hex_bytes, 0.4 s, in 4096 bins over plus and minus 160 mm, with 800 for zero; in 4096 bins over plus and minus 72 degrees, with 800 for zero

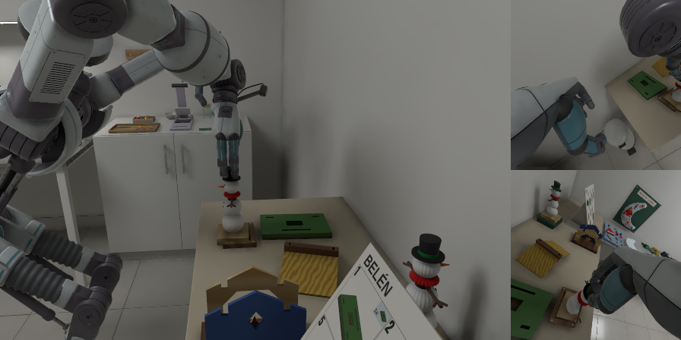R -65 323 931, 1 100 0, -10 0 -100, 21, tips 22 37 153, 34 78 154, 9 78 154. L -124 200 1231, 0 100 1, -100 0 -1, 41, tips 22 -16 147, 22 -101 148, 9 -54 93. Base. Camera 522, 0 33 94, 100 1 0

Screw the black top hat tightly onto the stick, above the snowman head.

8017FC8098008007F2CED7E071F83A81C88482380985D826800800800800800800A74800800800800800800800800800800800800
